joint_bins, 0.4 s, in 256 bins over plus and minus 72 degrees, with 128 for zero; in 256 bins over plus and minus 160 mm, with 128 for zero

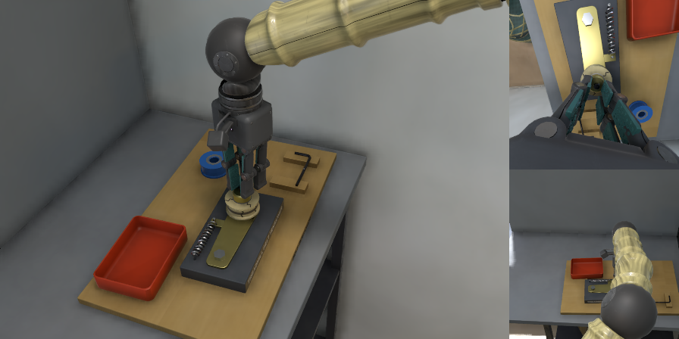R joints 127 -5 49 77 -39 -65 114, 771 205 113, 0 0 -100, 85 52 0, 19. Torso joints 482. Camera 142 322 660, 75 -16 -64, -24 -97 -5

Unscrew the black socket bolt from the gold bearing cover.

138 120 113 131 149 137 199 44 128
